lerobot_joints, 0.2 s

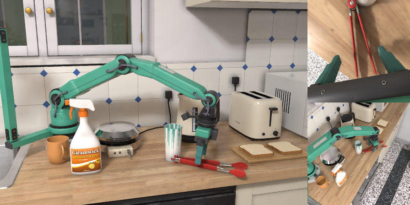R joints -10 58 55 73 -1, 593 104 45, -11 -2 -99, -19 98 0, 81. Camera 990 -870 491, -51 83 -23, 85 52 0
{"j1.pos": -9.9, "j2.pos": 58.4, "j3.pos": 55.2, "j4.pos": 73.1, "j5.pos": -1.0, "grip.pos": 73}

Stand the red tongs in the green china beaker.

{"j1.pos": -10.1, "j2.pos": 61.2, "j3.pos": 54.3, "j4.pos": 71.6, "j5.pos": 0.2, "grip.pos": 73}
